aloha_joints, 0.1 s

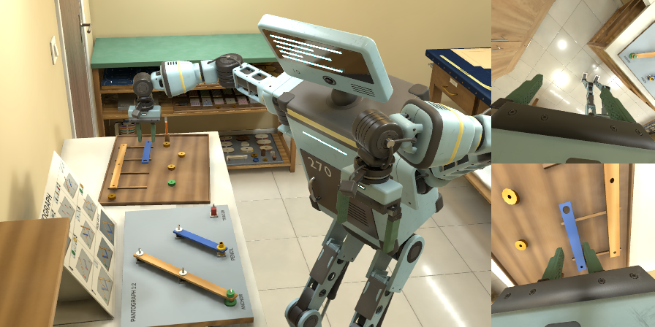R joints 89 98 -79 69 98 -80 -84, 287 -761 73, 0 0 -100, 82 -58 0, 37. L joints 1 132 34 85 128 -99 18, 452 418 389, 0 0 -100, 0 -100 0, 110. Torso joints 444. Base. Camera 1245 1063 1067, -54 -70 -47, -79 61 1
[0.023, 2.303, 0.598, 1.476, 2.239, -1.725, 0.314, 1.00, 1.546, 1.711, -1.376, 1.202, 1.702, -1.392, -1.471, 0.33, 0.444, 0.000, 0.000, 0.000]

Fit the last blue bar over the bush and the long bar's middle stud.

[0.023, 2.303, 0.598, 1.475, 2.239, -1.725, 0.313, 1.00, 1.527, 1.687, -1.404, 1.149, 1.726, -1.353, -1.525, 0.33, 0.444, 0.000, 0.000, 0.000]
